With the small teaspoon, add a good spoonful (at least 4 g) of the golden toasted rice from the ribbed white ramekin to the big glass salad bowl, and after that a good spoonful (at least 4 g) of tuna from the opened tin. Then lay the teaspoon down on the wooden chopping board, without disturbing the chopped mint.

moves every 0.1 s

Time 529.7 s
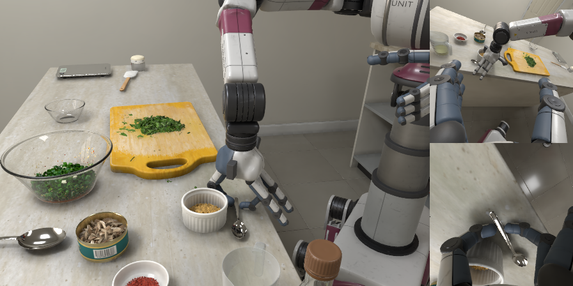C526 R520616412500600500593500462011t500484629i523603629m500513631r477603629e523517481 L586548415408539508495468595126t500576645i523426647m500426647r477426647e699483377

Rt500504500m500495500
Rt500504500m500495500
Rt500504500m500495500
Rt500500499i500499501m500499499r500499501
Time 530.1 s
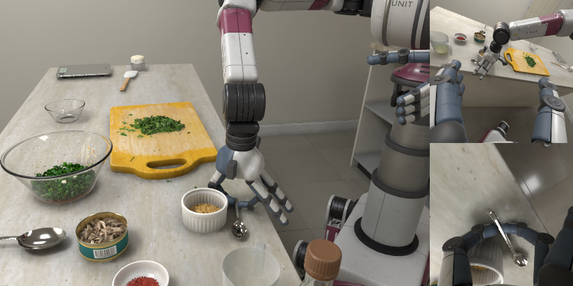C526 R520616412500600500593500462005t500486629i523603629m500509631r477603629e523516481 L586548415408539508495468595126t500576645i523426647m500426647r477426647e699483377

Rt500501498i500496504m500496497r500496504
Rt500502498i500494505r500494505
Rt500503499i500494505m500495498r500494505
Ri500494505r500494505
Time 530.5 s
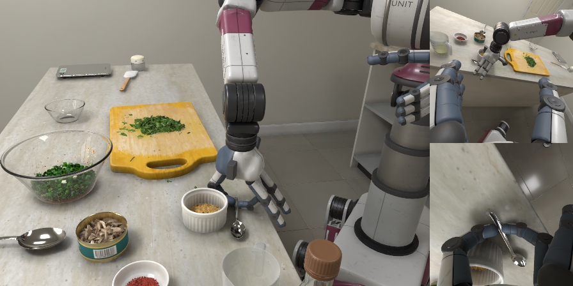C526 R520616412500600500593500462004t500486628i523597634m500507629r477597634e523517481 L586548415408539508495468595126t500576645i523426647m500426647r477426647e699483377

Ri500494505m500496499r500494505
Ri500494505r500494505
R500500500i500496503r500496503
R500498500
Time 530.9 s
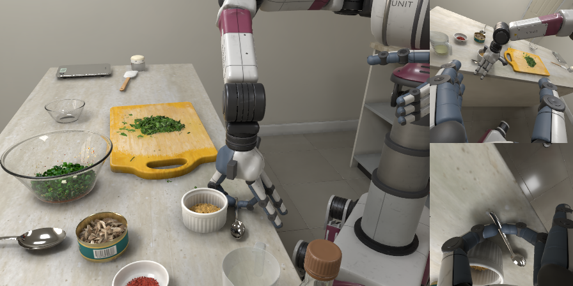C526 R520616412500600500593500462004t500486629i523592638m500507630r477592638e523516481 L586548415408539508495468595126t500576645i523426647m500426647r477426647e699483377

R500496500
R500494500
R500492500
R499491500
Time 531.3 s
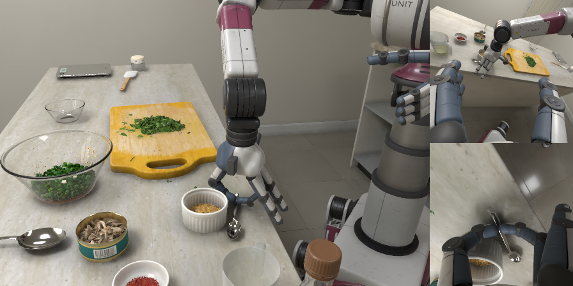C526 R520613412500600500593500462002t500487629i523591639m500506629r477591638e523515481 L586548415408539508495468595126t500576645i523426647m500426647r477426647e699483377

R499490500t500504498m500497499
R500488500
R501486499
R500484499
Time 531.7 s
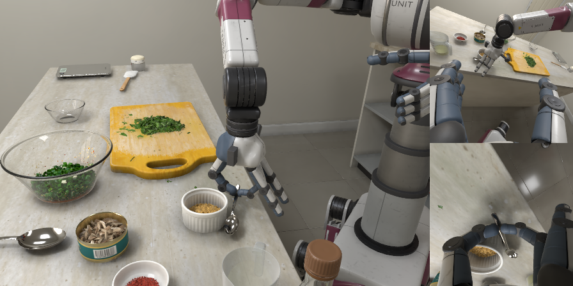C526 R520608412500600500593500462002t500487629i523591639m500507630r477591639e522512482 L586548415408539508495468595126t500576645i523426647m500426647r477426647e699483377

R500486500
R500489500
R500493500
hold
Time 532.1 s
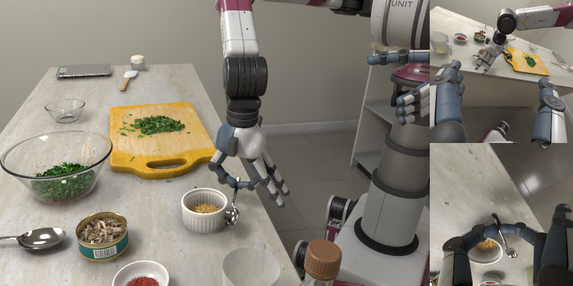C526 R520604412500600500593500462002t500487629i523591639m500507630r477591639e522509483 L586548414408539508495468595126t500576645i523426647m500426647r477426647e699483377

hold
hold
R500495500500495500500
R500490499500490500500
R500485498500485500500
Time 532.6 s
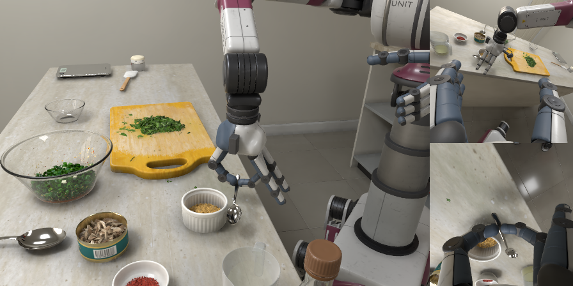C526 R520602412500600500595500469002t500487629i523591639m500507630r477591639e522508484 L586548414408539508495468595126t500576645i523426647m500426647r477426647e699483377

R499483498500482500500
R499484498501481500500
R499487497501481500500
R499490496500481500500
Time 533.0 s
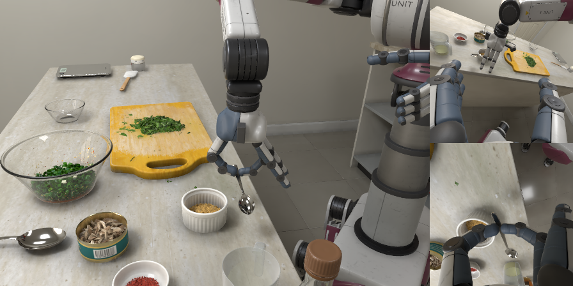C526 R520595411500600501600500495002t500487629i523591639m500507630r477591639e522506484 L586548415408539508495468595126t500576645i523426647m500426647r477426647e699483377

R498493495500480500500
R498495496501480501500
R498497495501481501500
R499498495500481500500
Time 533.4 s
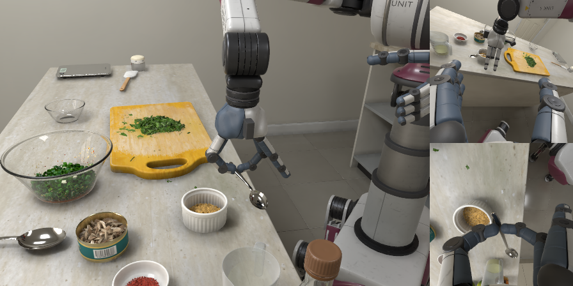C526 R519593409499600501597501524002t500487629i523591639m500507630r477591639e523506483 L586548414408539508495468595126t500576645i523426647m500426647r477426647e699483377

R499498495500480500500
R498498495500480501500
R498499494500481501500
R498500494501481500500
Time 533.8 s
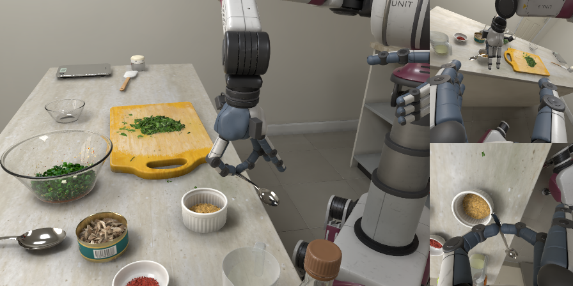C526 R518592407498600501586501551002t500487629i523591639m500507630r477591639e523507481 L586548414408539508495468595126t500576645i523426647m500426647r477426647e699483377

R498499495501481500500
R498499494500480501500
R498499494500480501500
R498499494500480501500
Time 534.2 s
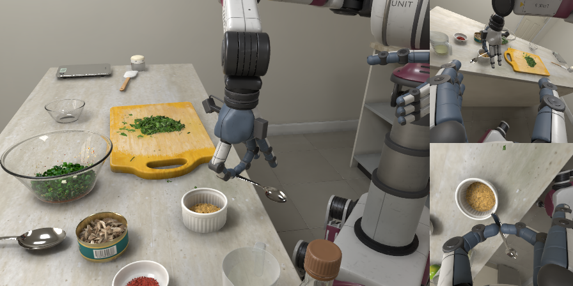C526 R517592405497600502568501574002t500487629i523591639m500507630r477591639e524509479 L586548415408539508495468595126t500576645i523426647m500426647r477426647e699483377

R498499494500481501500
R498499493500481501500
R498499493500481501500
R498499493500480501500
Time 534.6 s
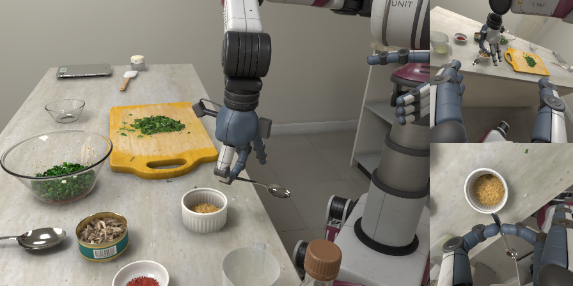C526 R516592402495600501544501590002t500487629i523591639m500507630r477591639e526510477 L586548415408539508495468595126t500576645i523426647m500426647r477426647e699483377

R497499493500480501500
R497499493500481501500
R497499493500481501500
R498499492500480501500
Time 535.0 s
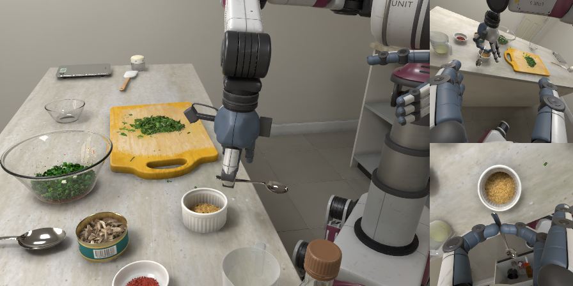C526 R515591399494600499516502599002t500487629i523591639m500507630r477591639e527511475 L586548414408539508495468595126t500576645i523426647m500426647r477426647e699483377

R497499492500480501500
R497499492500481501500
R497500493499481501500
R498500493499480501500
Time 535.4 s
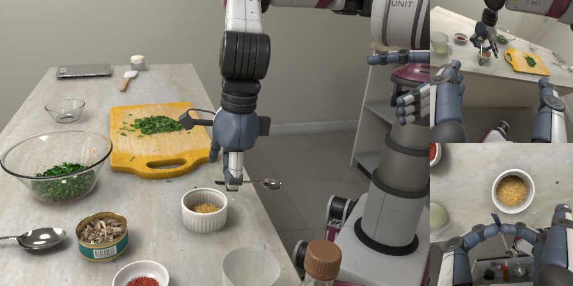C526 R514591395493600497487502599002t500487629i523591639m500507630r477591639e528512473 L586548414408539508495468595126t500576645i523426647m500426647r477426647e699483377

R497499493499480501500
R498499493500481501500
R498500493500481501500
R497500492499481501500
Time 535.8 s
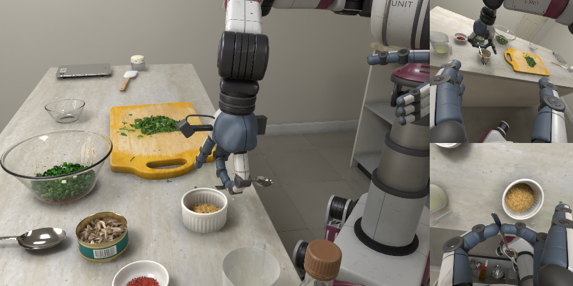C526 R513591392493600495460502591002t500487629i523591639m500507630r477591639e529514472 L586548414408539508495468595126t500576645i523426647m500426647r477426647e699483377

R497500493499480500500t500504497m500497500
R497499493499480500500
R497500493499481501500
R497500493499481501500
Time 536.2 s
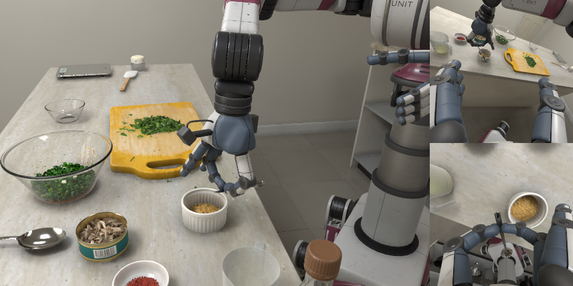C526 R512591389494599492435502576001t500488628i523591639m500507632r477591639e530515470 L586548414408539508495468595126t500576645i523426647m500426647r477426647e699483377

R498500493499480501500m500495497
R498500493499480501500
R497500493499481501500
R497500493499481500500
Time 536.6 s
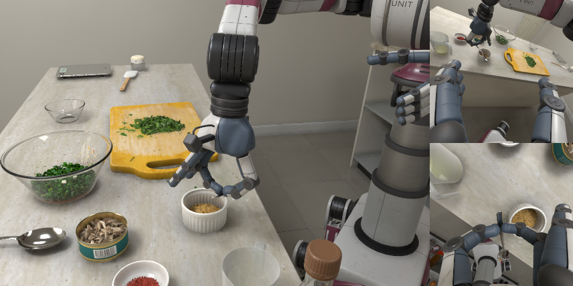C526 R511591386496599489416502554001t500489628i523591639m500507632r477591639e531517469 L586548414408539508495468595126t500576645i523426647m500426647r477426647e699483377

R497500493500481500500
R498500494500484501500
R499500495499488501500
R499500498499493500500
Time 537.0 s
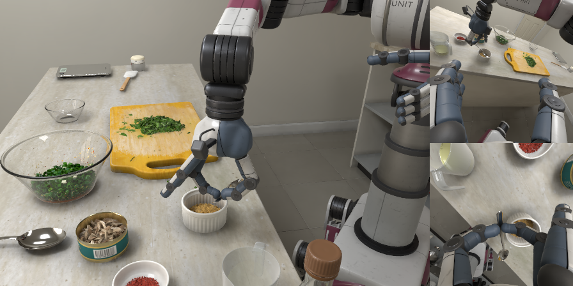C526 R510591384498599488406502535001t500489628i523591639m500507632r477591639e533519466 L586548414408539508495468595126t500576645i523426647m500426647r477426647e699483377

hold
hold
R500500499500497502500t500502500m500494496
R500501499500493505500
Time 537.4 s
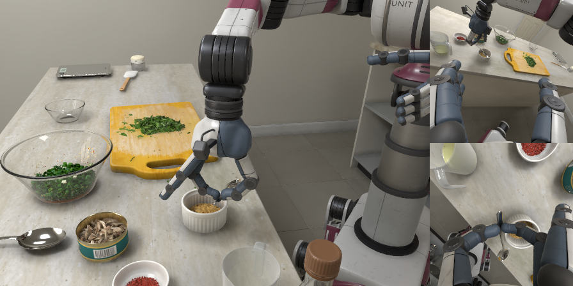C526 R510591383498599487404501529001t500489628i523591639m500507632r477591639e533519466 L586548414408539508495468595126t500576645i523426647m500426647r477426647e699483377

R500501499499488508500
R500502499499485509500
R500502499499484510500
R500502498499484510500
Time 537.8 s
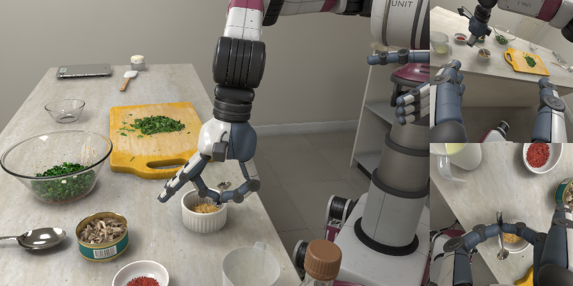C526 R509592383488598485401489510001t500488628i523591639m500507632r477591639e531517468 L586548415408539508495468595126t500576645i523426647m500426647r477426647e699483377

R500503499498484510500
R500504500498484510500
R499505500497484510500
R499507500496485510500
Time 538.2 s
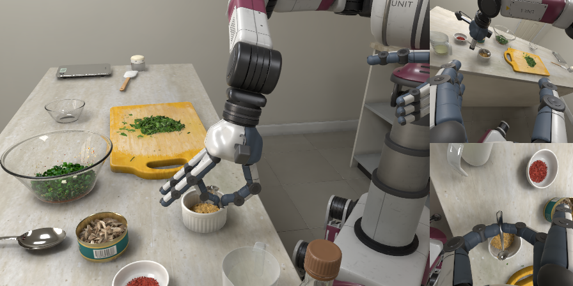C526 R509593382478595477404474487001t500488628i523591639m500507632r477591639e529516472 L586548415408539508495468595126t500576645i523426647m500426647r477426647e699483377

R498511503493491508500
R498514505491497505500m500493495
R498514506492500502500
R499512505495500501500
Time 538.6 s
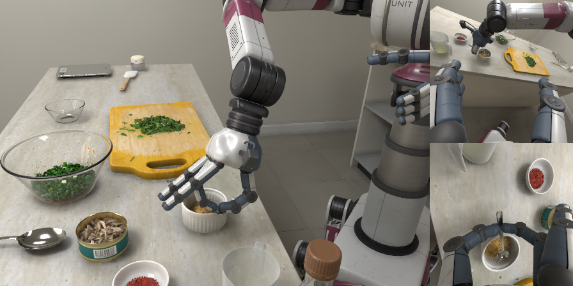C526 R508597384472590467408465482001t500488628i523591639m500507632r477591639e525516478 L586548415408539508495468595126t500576645i523426647m500426647r477426647e699483377

R499510504
R499509503
R499507503
R499505502
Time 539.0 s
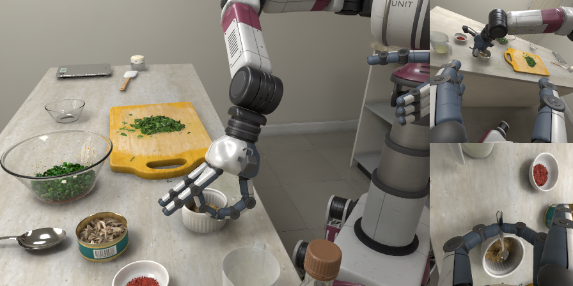C526 R508602385471589464408464483001t500488628i523591639m500507631r477591639e524518479 L586548414408539508495468595126t500576645i523426647m500426647r477426647e699483377

hold
hold
hold
hold
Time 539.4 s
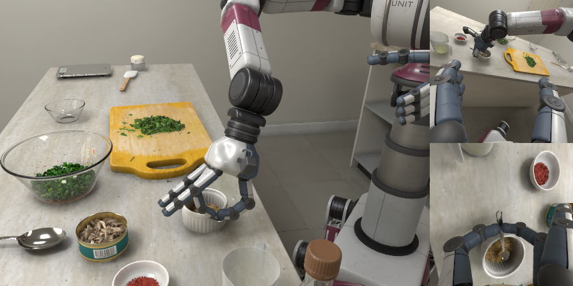C526 R508602385471589464408464483001t500488628i523591639m500507631r477591639e524518479 L586548415408539508495468595126t500576645i523426647m500426647r477426647e699483377

hold
hold
hold
hold
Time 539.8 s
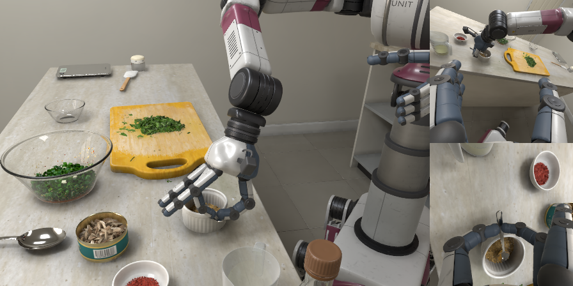C526 R508602385471589464408464483001t500488628i523591639m500507631r477591639e524518479 L586548415408539508495468595126t500576645i523426647m500426647r477426647e699483377

hold
hold
hold
hold
